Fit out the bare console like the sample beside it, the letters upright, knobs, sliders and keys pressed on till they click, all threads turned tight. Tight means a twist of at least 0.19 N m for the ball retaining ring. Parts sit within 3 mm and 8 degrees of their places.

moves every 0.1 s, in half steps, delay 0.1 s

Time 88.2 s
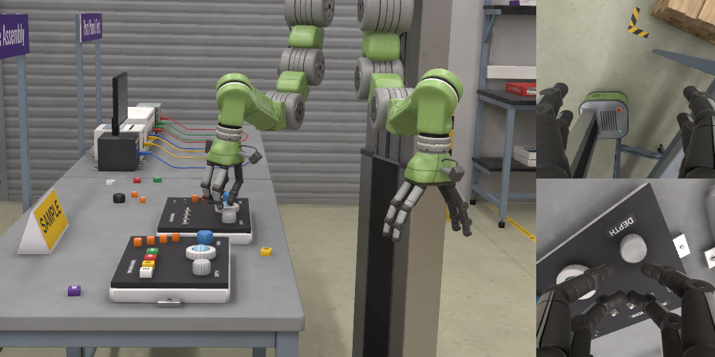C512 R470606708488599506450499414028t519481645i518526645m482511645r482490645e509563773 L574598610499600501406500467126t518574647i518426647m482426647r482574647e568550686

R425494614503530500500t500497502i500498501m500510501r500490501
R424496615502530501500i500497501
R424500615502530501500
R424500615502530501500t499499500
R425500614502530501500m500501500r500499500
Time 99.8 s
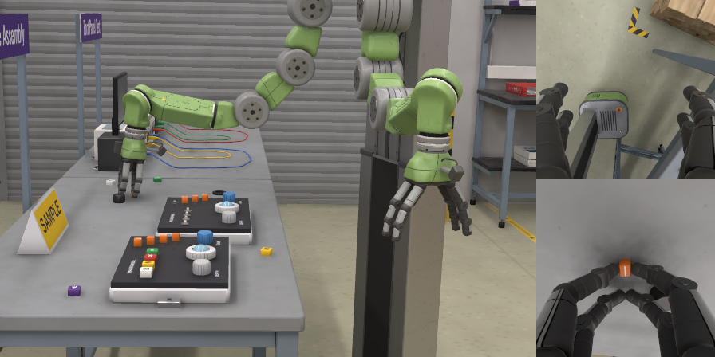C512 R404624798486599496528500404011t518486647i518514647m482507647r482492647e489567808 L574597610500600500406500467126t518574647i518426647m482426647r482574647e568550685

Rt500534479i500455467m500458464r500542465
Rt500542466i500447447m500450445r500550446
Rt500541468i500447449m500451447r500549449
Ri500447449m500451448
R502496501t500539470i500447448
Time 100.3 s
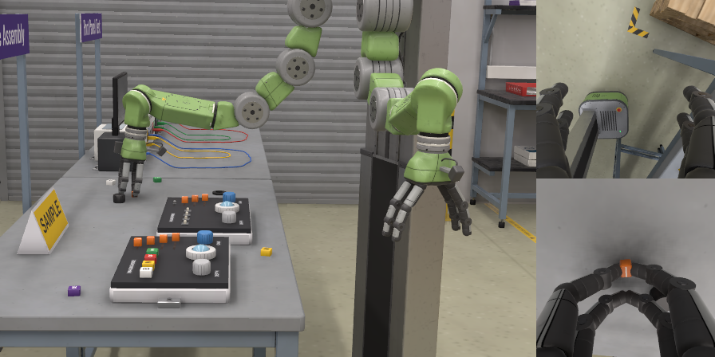C512 R404624798486599496528500404005t518490645i518512646m482504645r482496644e489567808 L574597610500600500406500467126t518574647i518426647m482426647r482574647e568550685

R502492501
R503480500
R505466496500502500500
R515450479500506500500
R530440455498508499500
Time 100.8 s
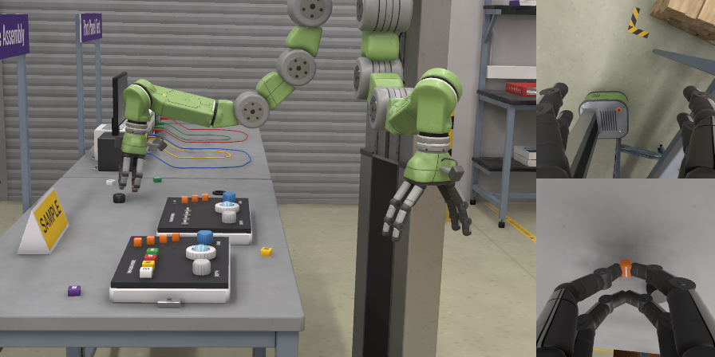C512 R405618796486599497526500404005t518490645i518512646m482504645r482496644e490566807 L574597610500600500406500467126t518574647i518426647m482426647r482574647e568550685

R547446425498510499500
R559458402500512500500
R568474389500512500500
R569484387498512499500
R570494386500514497500
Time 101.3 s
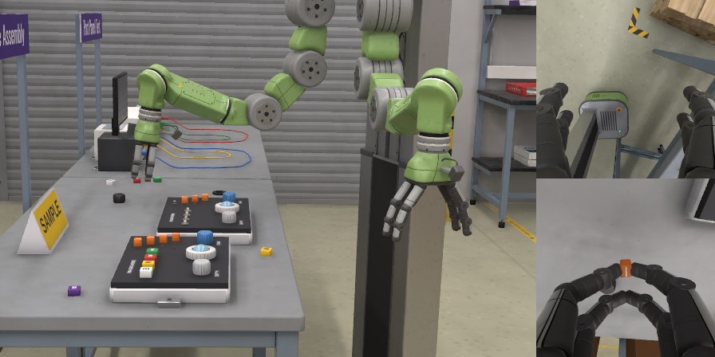C512 R420608771485599498517500401005t518490645i518512646m482504645r482496644e498568800 L574597610500600501406500467126t518574647i518426647m482426647r482574647e568550685

R567498388500514497500
R561502399498512499500
R553502413498510499500
R545504431498508499500
R536504447498506499500
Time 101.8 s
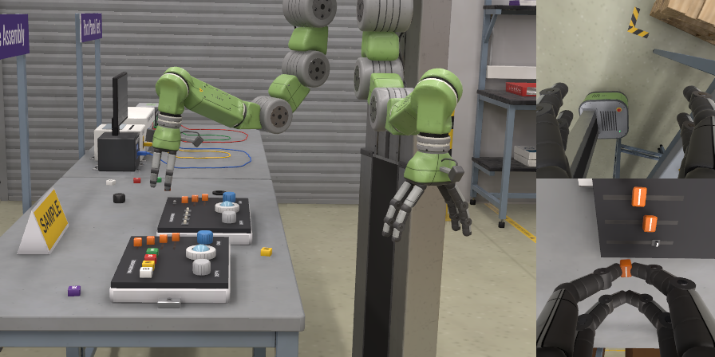C512 R435608746486599500506501400005t518490645i518512646m482504645r482496644e502568792 L574597610500600501406500467126t518574647i518426647m482426647r482574647e568550685

R524504463
R515504479497502500500
R507504490
hold
R500498503
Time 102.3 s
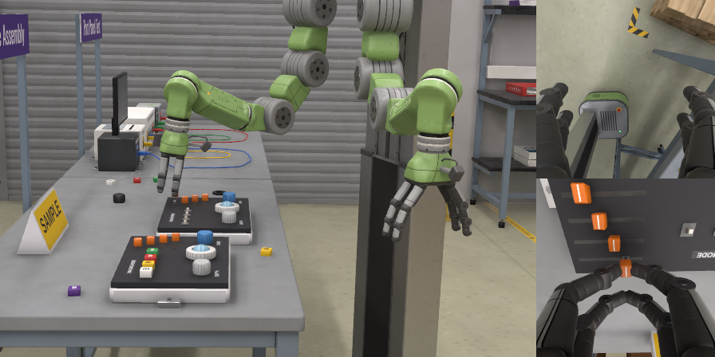C512 R438610740486599499504500400005t518490645i518512646m482504645r482496644e503568790 L574597610500600501406500467126t518574647i518426647m482426647r482574647e568550685

hold
hold
hold
R500508503500502500500
R500516503500504500500
R500520503
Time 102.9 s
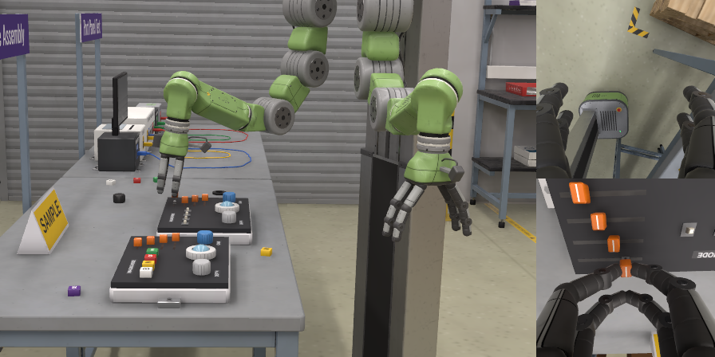C512 R438611740486599500503500400005t518490645i518512646m482504645r482496644e503569790 L574597610500600501406500467126t518574647i518426647m482426647r482574647e568550685

R500518503
R500516503
R500516503
R500518503
R502524504
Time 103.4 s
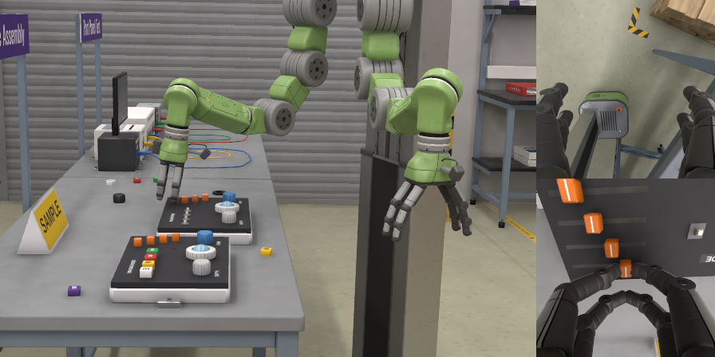C512 R438614740486599499502499400005t518490645i518511645m482504645r482496644e503569790 L574597610499600500406500467126t518574647i518426647m482426647r482574647e568550685

R502528504
R502528504t500539469i500447450
R502520504
R502510504
R502500504
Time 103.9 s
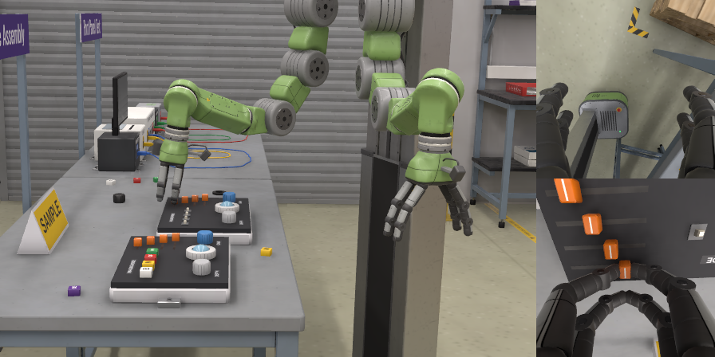C512 R438615740486599499502499400005t518489644i518510645m482504645r482496644e503569790 L574597610499600500406500467126t518574647i518426647m482426647r482574647e568550685

R502492504
R502490504
hold
hold
hold
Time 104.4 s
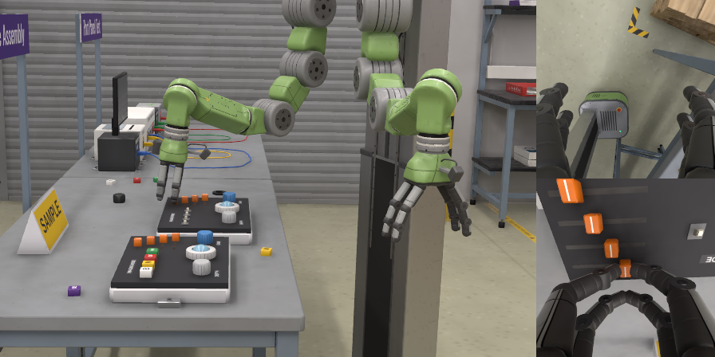C512 R438614740486599499502500400005t518489644i518511645m482504645r482496644e504570790 L574597610500600501406500467126t518574647i518426647m482426647r482574647e568550685

R502494504t500532480i500455466m500458464r500541465
R502496504t500512495i500482492m500483491r500517491
Rt500499500i500499500m500500501r500500501
Rt500499500i500501500m500501500r500499500
R500494503t500499499i500501499m500501499r500499499
R500492503t500498499i500501499m500501499r500499499
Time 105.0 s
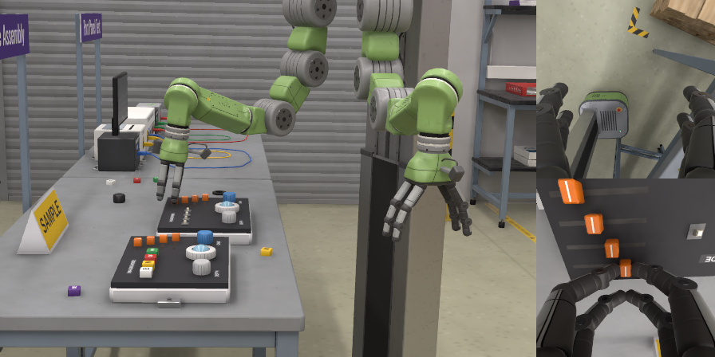C512 R438614740486599499502500400011t518487645i518514647m482507646r482493646e504569790 L574597610499600501406500467126t518574647i518426647m482426647r482574647e568550686

R500482503t500494500i500504499m500506500r500494500
R500474507t500487502i500511500m500517501r500484501
R495468531500496500500t500487502i500512501m500518501r500483501
R490472562500494500500t500492502r500487501
R482480596500490500500t500498500
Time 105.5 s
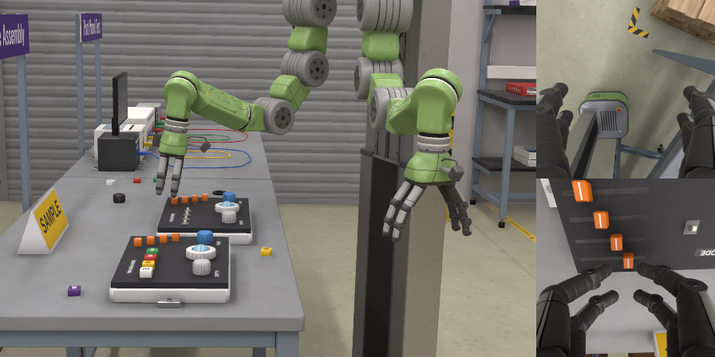C512 R437608744486599499504500400035t518474646i518525646m482523647r482478646e504569793 L574598610500600501406500467126t518574647i518426647m482426647r482574647e568550685

R476486616501488498500m500503500
R473492626503488500500r500498500
R473496629502488501500
R473498629502488501500
R473498626501488498500
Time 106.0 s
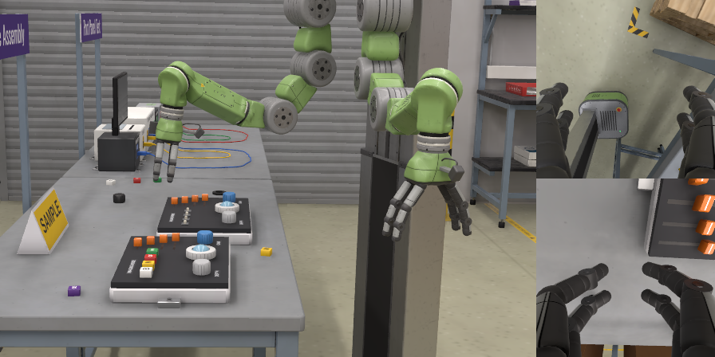C512 R431606774486599497514499401038t518473646i518527647m482527647r482473646e507570804 L574597610499600501406500467126t518574647i518426647m482426647r482574647e568550685

R473500626503488500500t500500501
R473500626502488501500
R473500629502488501500
R473500629500488500500
R473500629503488500500
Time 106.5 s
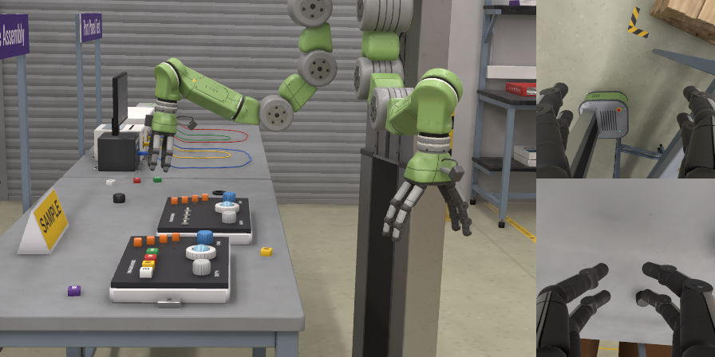C512 R423605806486599496525499403038t518473647i518527647m482527647r482473646e504568811 L574597610499600501406500467126t518574647i518426647m482426647r482574647e568550685

R472500628503488500500
R473504626502488501500
R474512622502490501500
R477524610502490501500
R480532592502492501500
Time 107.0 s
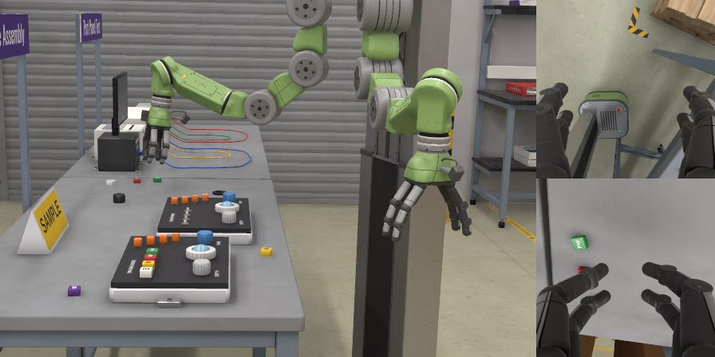C512 R416607838487599495535499406038t518473647i518527647m482527647r482473646e495565822 L574597610499600501406500467126t518574647i518426647m482426647r482574647e568550685

R486540567502492501500
R492542541502494501500
R498536520
R500524507502498501500
R502512501
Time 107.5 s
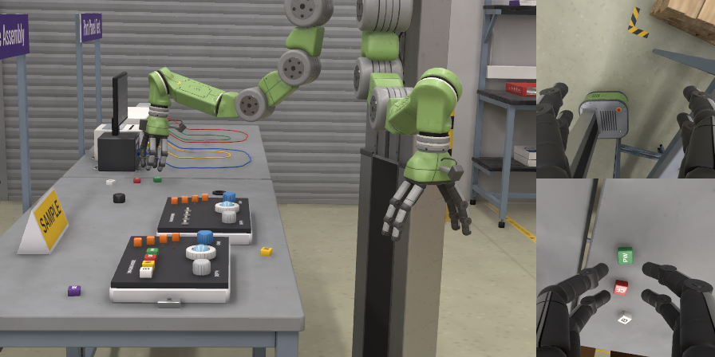C512 R413617851487599494540500409038t518473647i518527647m482527647r482473646e492565826 L574597611500600500406500467126t518574647i518426647m482426647r482574647e568550685

hold
hold
hold
hold
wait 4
R501512498500498500500t500506500i500495500m500495500r500505500
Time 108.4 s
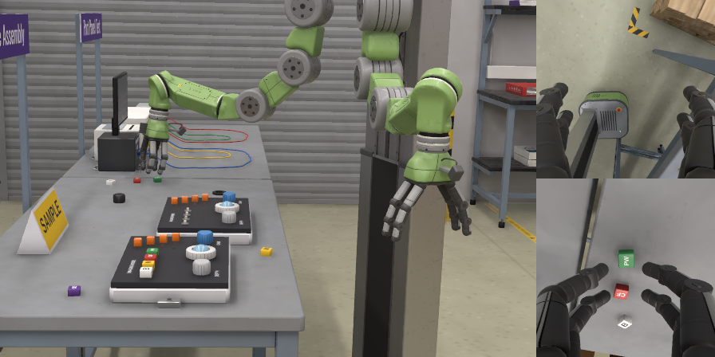C512 R413618851487599495541500409038t518473647i518527647m482527647r482473646e492565826 L574597610500600500406500467126t518574647i518426647m482426647r482574647e568550685

R501526498
R501530498500498500500t500506500i500495500m500495500r500505500
R503522500t500506500i500495500m500495500r500505500
R503514500t500506500i500495500m500495500r500505500
Rt500506500i500495500m500495500r500505500
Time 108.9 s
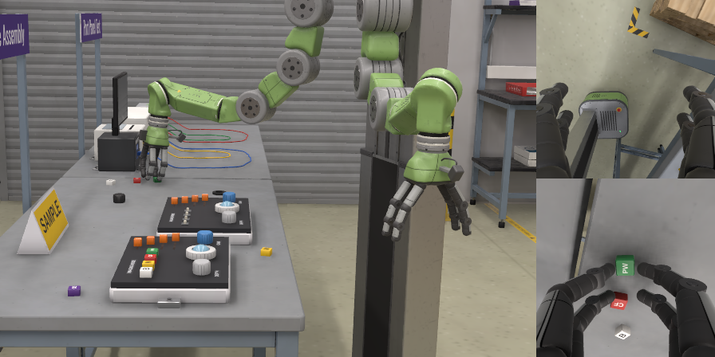C512 R413624850487599494542500409021t518483647i518520647m482520647r482480646e493566825 L574597611500600500406500467126t518574647i518426647m482426647r482574647e568550685

R502502501t500501500i500498500m500495500r500505500
Ri500500499m500495500r500505500
Rt500500499i500500499m500495500r500505500
Rm500495500r500505500
Rm500495500r500505500
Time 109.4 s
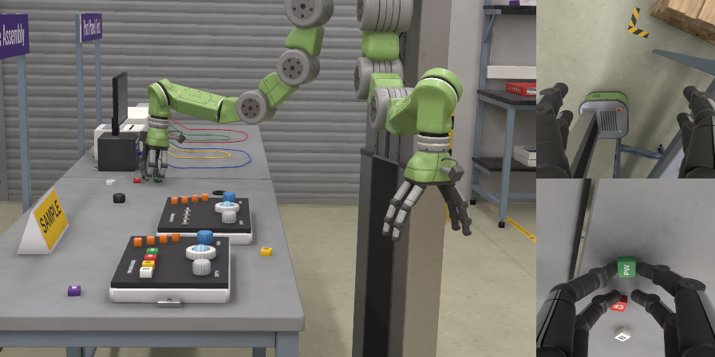C512 R413624850487599495542500409020t518484647i518520646m482512647r482488647e493566825 L574597610500600500406500467126t518574647i518426647m482426647r482574647e568550685

Ri500501500m500495500r500505500
Rm500495500r500505500
Rm500495500r500505500
Rt500509497i500488497m500488495r500511495
R502500501t500526486i500463481m500466476r500534476
